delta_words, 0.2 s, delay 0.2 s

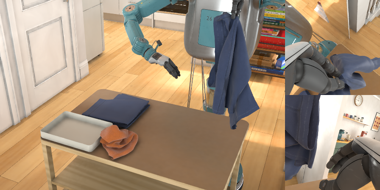R 151 713 1532, 63 76 -15, 28 -41 -87, 27, tips 15 26 124, 21 67 125, 4 68 125. L 372 421 1463, -24 82 -51, -49 -56 -67, 0, tips 17 -36 126, 22 -52 126, 4 -49 126. Base. Camera 1829, 0 47 88, 100 0 0

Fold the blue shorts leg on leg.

R right 13 up 24 near 19 tipaway 8 cw 3 tipright 7 open 1t500500500i500501500m500500500 L right 1 up 1 away 12 tipnear 2 cw 3 tipright 1t500481494i498512496m501506497 B500500500
